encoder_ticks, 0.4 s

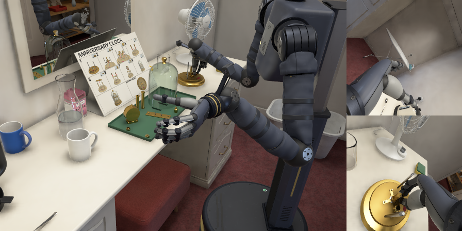R joints 3 5 21 109 -38 -106 81, 368 -476 56, 7 -7 -99, -40 -91 3, 7, tips 15 37 124, 24 57 125, 6 60 125, -10 42 57, -22 41 53. L joints -10 24 33 130 -20 -52 138, 447 562 379, 97 20 12, 19 -98 10, 96, tips 15 12 123, 21 -106 124, 4 -106 125, -13 -107 122, -28 -104 102. Torso joints 728. Camera 373 1229 762, 5 -86 -51, -99 -9 5
2087,2103,2290,3288,1620,838,2966,7,15,37,124,24,57,125,6,60,125,-10,42,57,-22,41,53,1933,2324,2424,3528,1818,1452,3617,96,15,12,123,21,-106,124,4,-106,125,-13,-107,122,-28,-104,102,728

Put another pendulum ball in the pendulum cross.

2087,2103,2290,3288,1620,838,2966,11,15,35,124,24,59,125,6,62,125,-11,43,57,-22,41,51,1933,2324,2424,3529,1818,1453,3617,96,15,12,123,21,-106,124,4,-106,125,-13,-107,122,-28,-104,102,728
